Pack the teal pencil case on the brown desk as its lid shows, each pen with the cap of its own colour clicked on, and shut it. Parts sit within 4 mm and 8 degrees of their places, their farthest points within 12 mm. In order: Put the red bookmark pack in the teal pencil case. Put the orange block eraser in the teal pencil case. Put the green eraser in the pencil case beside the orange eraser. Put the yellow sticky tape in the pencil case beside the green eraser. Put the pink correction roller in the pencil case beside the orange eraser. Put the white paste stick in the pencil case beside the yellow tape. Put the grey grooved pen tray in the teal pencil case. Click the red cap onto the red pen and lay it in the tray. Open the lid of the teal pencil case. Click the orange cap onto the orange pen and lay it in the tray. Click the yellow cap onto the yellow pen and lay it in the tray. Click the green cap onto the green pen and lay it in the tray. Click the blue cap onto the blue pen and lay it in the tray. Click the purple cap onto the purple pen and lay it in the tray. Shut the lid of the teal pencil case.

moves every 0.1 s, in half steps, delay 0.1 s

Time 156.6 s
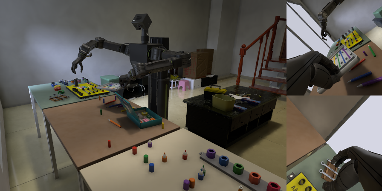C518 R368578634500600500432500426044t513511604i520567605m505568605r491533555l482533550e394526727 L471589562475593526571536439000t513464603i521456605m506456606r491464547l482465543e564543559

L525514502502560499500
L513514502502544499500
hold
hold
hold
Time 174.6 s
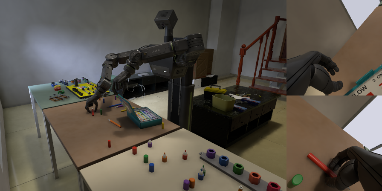C518 R415629553500600501404500471022t512521604i520556605m505556605r492534555l482533549e440554630 L471578495500600500589500545021t512477604i520444606m505444605r492466556l482467550e566517499

Rt500501500
R500496503 L500496503
R501482502 L494486511500502500500
R501462502500498500500 L483478523500506500500
R500436503498492501500 L463488545500508500500
R498414510500484500500 L441510567500510500500
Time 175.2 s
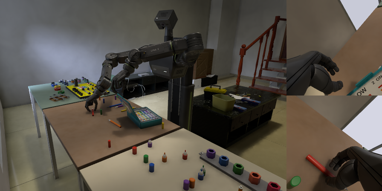C518 R415625553500600501405500470021t513522604i520556605m505556605r492534556l483533550e439552631 L469576498500600500590500543021t512477604i520444606m505444605r492466556l482467550e564516499

R489392536500472500500e478436566 L421538586500510500500e400502525
R478380566500464500500e475428603 L407558601498510501500
R469376596499458498500e479426632 L403572608498508501500
R464376615499458498500e490432651 L401580615498508501500
R462380625499460498500 L401582615500508500500
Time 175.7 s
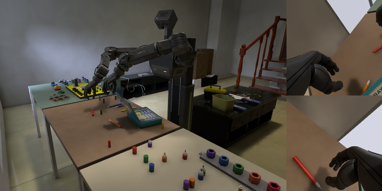C518 R410603565500600500414500449021t513522604i520556605m505556605r492534556l483533550e435539651 L451586515501600500593499538021t512477604i520444606m505444605r492466556l482467550e542517506

R464384626500462500500 L401586612
R466392617500464500500 L402586610501506502500
R470402603500466500500 L401586609500506503500e390590574
R477420581500472500500 L402586610500508503500e396596584
R484440558500480500500 L403584608500508503500e405592598
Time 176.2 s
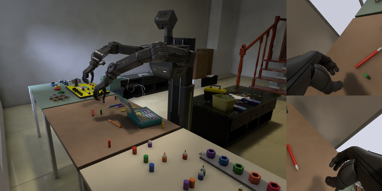C518 R403583586500600499428499430021t513522604i520556605m505556605r492534556l483533550e438533676 L431603537501600500594499533021t512477604i520444606m505444605r492466556l482467550e519531519

R492462533500488500500e509498529 L410576601500508503500e417596600
R496478517e505496512 L420566590e436602597
L437550570500504503500e457594582
L457538551e474578565
L477522528
